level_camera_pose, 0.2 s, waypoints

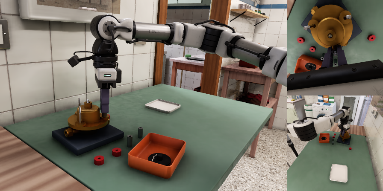R -102 228 620, 0 100 -1, -28 1 96, 13. Base. Camera 1183, 2 29 96, 100 -5 0
R475557405500600499472501596013 B500500500

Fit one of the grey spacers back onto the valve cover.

R475558405500600499472501596028
